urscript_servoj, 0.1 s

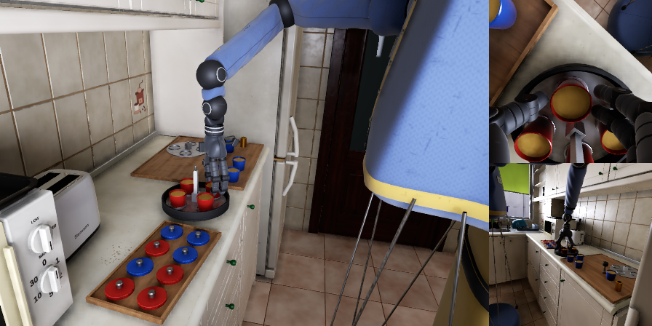R joints 93 35 -120 114 -63 -9 29, 640 -167 956, 0 0 -100, -73 69 0, 60, tips 0 -42 176, 15 40 178, -15 41 178. Torso joints 903. Base. Camera 156 759 1462, 35 -86 -38, -92 -39 4
servoj([1.6213, 0.6177, -2.0942, 1.9878, -1.0958, -0.1634, 0.5097])
rq_move(154)
set_thumb([0.000, -0.042, 0.176])
set_index([0.015, 0.040, 0.178])
set_middle([-0.015, 0.041, 0.178])
set_torso([0.903])
set_base([0.000, 0.000, 0.0000])

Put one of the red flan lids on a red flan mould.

servoj([1.6466, 0.6185, -2.0733, 2.0331, -1.1268, -0.1498, 0.5677])
rq_move(153)
set_thumb([0.000, -0.043, 0.176])
set_index([0.015, 0.041, 0.178])
set_base([0.000, 0.000, 0.0001])
